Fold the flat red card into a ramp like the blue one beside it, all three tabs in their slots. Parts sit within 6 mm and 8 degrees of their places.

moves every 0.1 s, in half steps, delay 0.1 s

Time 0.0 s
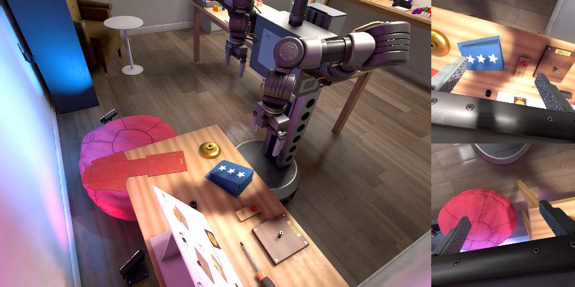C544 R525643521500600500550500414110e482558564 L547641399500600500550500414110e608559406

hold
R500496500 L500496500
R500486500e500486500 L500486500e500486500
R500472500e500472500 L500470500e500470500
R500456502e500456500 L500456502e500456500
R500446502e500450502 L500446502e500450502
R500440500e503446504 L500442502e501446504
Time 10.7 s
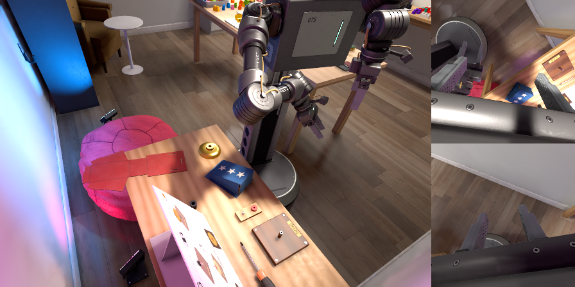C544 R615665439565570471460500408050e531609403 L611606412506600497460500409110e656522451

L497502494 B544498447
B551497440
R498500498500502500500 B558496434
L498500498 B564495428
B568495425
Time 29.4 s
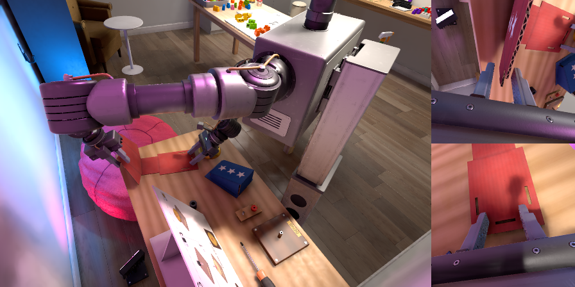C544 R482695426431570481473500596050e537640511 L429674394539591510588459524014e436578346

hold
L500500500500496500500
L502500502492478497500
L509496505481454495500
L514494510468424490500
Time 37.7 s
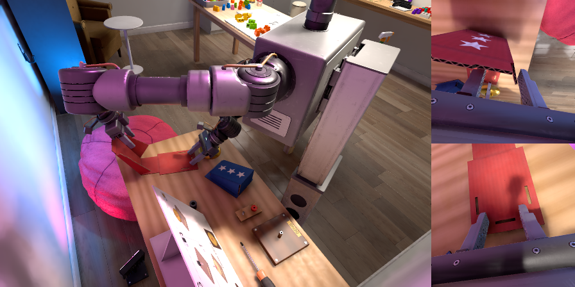C544 R482695426431570481473500596050e537640511 L428672423540591511473500596050e432580369

L465426495498498500500
L462416487502504500540e503438504
L456414474502504502540e505428495
L452426458501502504540e507430495
L442468444497500510540e507456489
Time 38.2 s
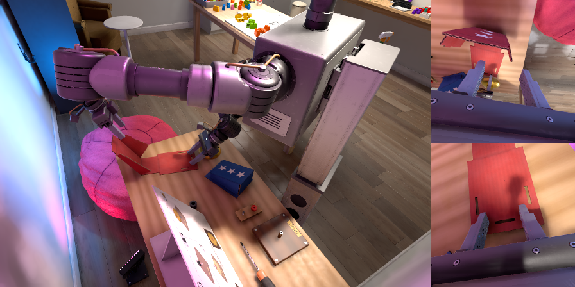C544 R482695426431570481473500596050e537640511 L419654420538592511473500596071e432566368

L432512435494500517532e504486483
L445556439494500515500e498528484
L470580456e494548485
L507592481499500496500
L534592499503500490500
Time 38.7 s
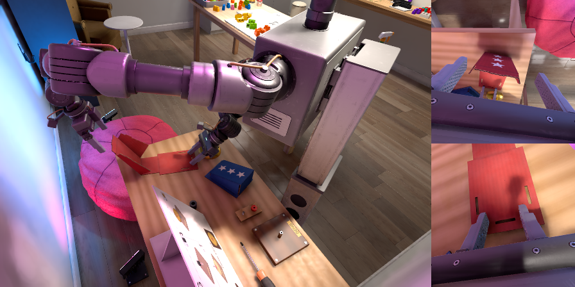C544 R482695426431570481473500596050e536640511 L408661407531595508473500596110e432571366

L544580512504500485500
L538562511504500487500
L521536507503500492500
hold
L500502502
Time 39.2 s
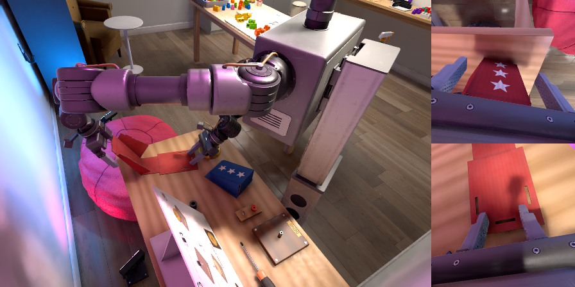C544 R482695426431570481473500596050e536640511 L416676408539591511473500596110e432580367

hold
hold
L515496506501500496500
L536492513503500492500
L561484518506500483500
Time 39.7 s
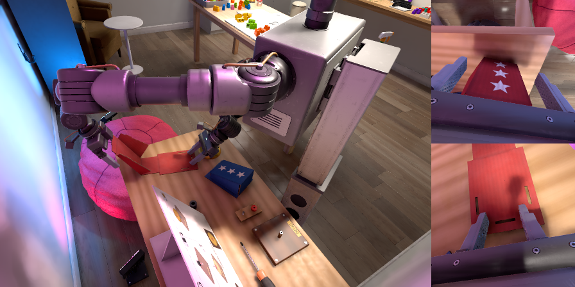C544 R482695426431570481473500596050e537640511 L418676409541591511473500596110e432580366

L575482520507500475500
L584486523508500469500
L584494525508502469500
L570502521507502475500
L551506515505500481479
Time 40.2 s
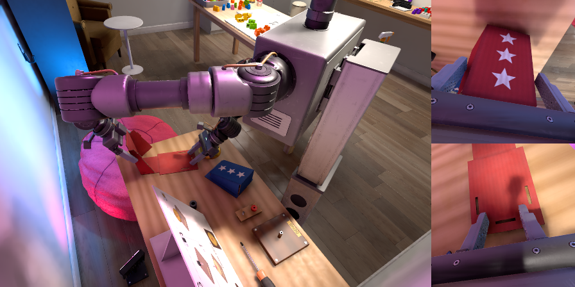C544 R482695426431570481473500596050e537640511 L437673414558580516474500597110e432583363

L529506508
hold
L500502500500500498500
L498502500
hold
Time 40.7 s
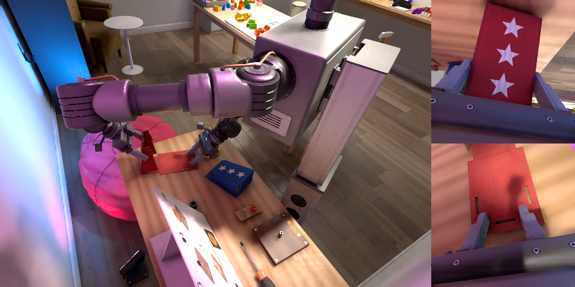C544 R482695426431570481473500596050e537640511 L442673416563576517474500596093e433585363

L500500502
L513496504500500500496
L527494508
L549492515500500502500e503496475
L565494519498500502500
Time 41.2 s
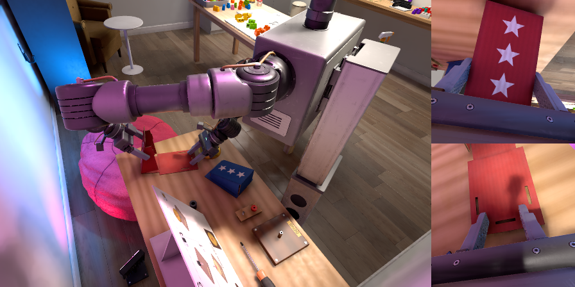C544 R482695426431570481473500596050e536640511 L445673417562576518473500596093e433585359

L573498520
L575508518496502501500
L573520518496502501500
L573530518494502501500
L567540517494502503500
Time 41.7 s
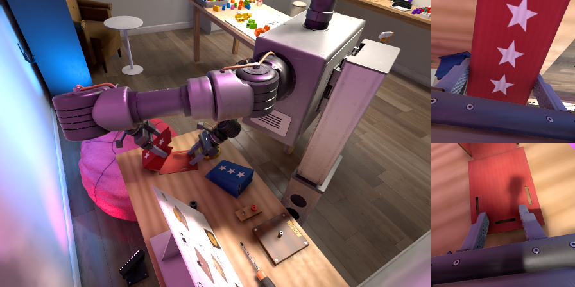C544 R482695426431570481473500596050e537640511 L464675422559578518473499596093e434589356

L561546516
L548542511496502501500
L533534507
L517522504
hold
